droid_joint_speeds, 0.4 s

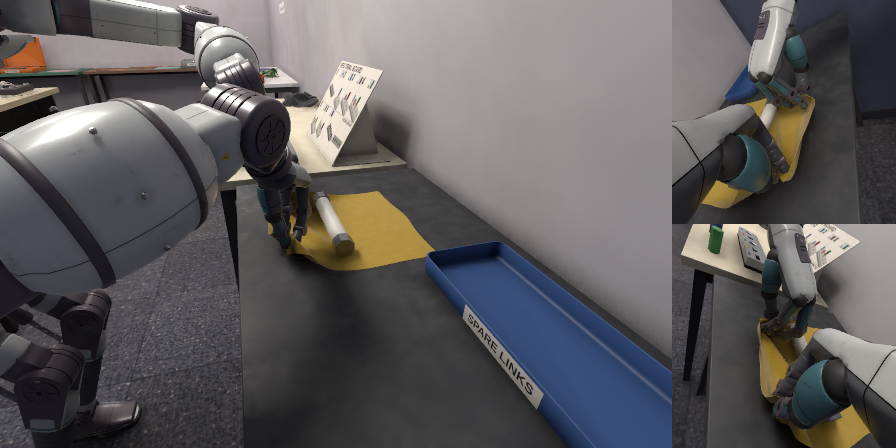R joints 63 56 -41 113 74 -63 -16, 653 -213 840, 0 1 -100, 55 84 0, 0, tips 21 47 154, 31 61 154, 6 60 154. L joints 110 35 -101 112 57 -46 36, 646 -63 840, -1 0 -100, -59 81 1, 0, tips 6 -69 146, 25 -64 153, 6 -89 153. Torso joints 426. Base. Camera 622 -754 1157, 19 85 -48, 98 -22 -1

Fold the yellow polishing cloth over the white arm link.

[0.16, -0.11, 0.00, -0.15, 0.06, -0.13, -0.05, 1.00, 0.000, 0.000, 0.000, 0.000, 0.000, 0.000, 0.000, 0.000, 0.000, 0.08, -0.04, 0.04, -0.17, 0.25, 0.02, -0.21, 1.00, 0.000, 0.000, 0.000, 0.000, 0.000, 0.000, 0.000, 0.000, 0.000, 0.000, 0.000, 0.000, 0.000]
